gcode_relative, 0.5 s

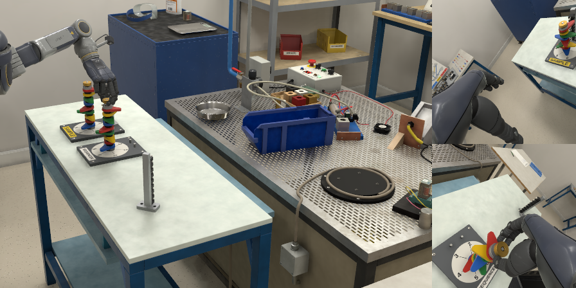R 544 -433 193, 0 0 -100, -73 -68 0, 26, tips 16 25 124, 24 66 126, 6 66 125, -10 42 56, -22 42 51. L 491 -51 342, 0 0 -100, -100 0 0, 96, tips 15 12 123, 21 -106 124, 4 -106 125, -13 -107 122, -28 -104 102. Base. Camera -1335 -691 886, 91 -5 -41, -5 -100 2

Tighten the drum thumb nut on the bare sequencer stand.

T1 G91 G1 X-0.8 Y0.8 Z0.5 A0.3 B-0.1 C53.6 S37.5
T1 M100 (thumb) -0.5 -4.8 0.2
T1 M100 (index) -1.0 6.1 0.1
T1 M100 (middle) -0.1 5.2 0.1
T1 M100 (ring) 0.3 -2.2 7.9
T1 M100 (little) 0.4 -1.8 4.1
T2 G91 G1 X-0.1 Y0.7 Z0.0
